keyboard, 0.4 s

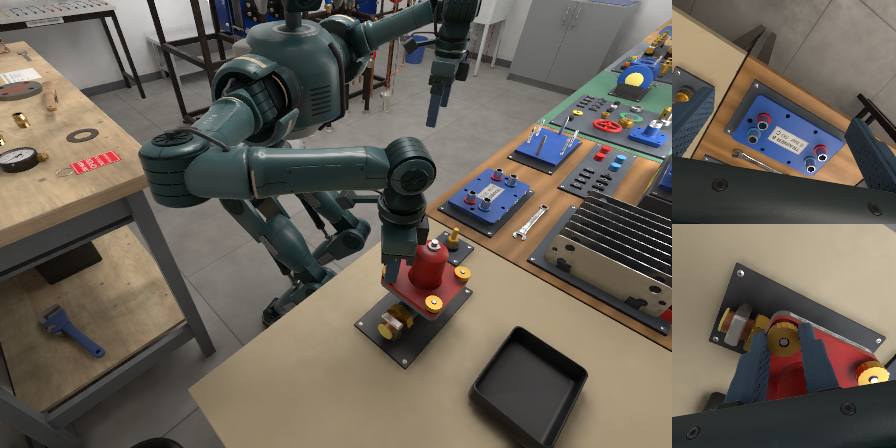R 99 455 390, 0 100 0, 10 0 100, 25. L 237 333 760, 0 100 0, 43 0 90, 110. Base. Camera 1354, 1 67 74, 100 -1 0

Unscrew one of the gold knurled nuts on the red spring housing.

R> z15
